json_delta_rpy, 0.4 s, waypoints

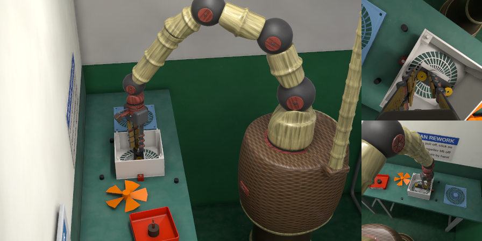R 501 -335 58, 0 1 -100, -32 95 1, 30. Base. Camera 962 1227 1344, -31 -75 -59, -92 38 0

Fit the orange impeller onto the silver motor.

{"arm": {"position": {"x": -0.2, "y": 0.0, "z": 20.1}}, "base": {"forward": 0.2, "left": -0.5, "turn_left": 0.0}}
